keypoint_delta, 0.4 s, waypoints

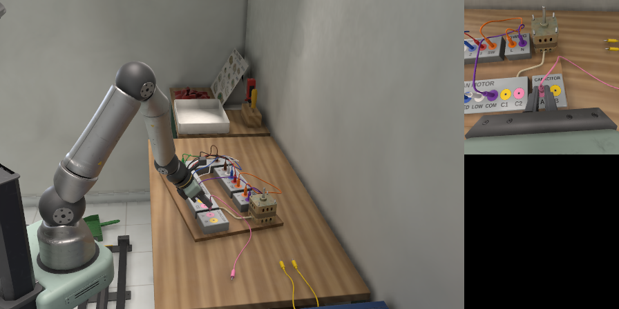R -41 841 1371, 59 77 23, 37 0 -93, 10. Base. Camera 1805, 2 43 90, 100 -5 0

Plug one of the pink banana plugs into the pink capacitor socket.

R502510502503500491496500510
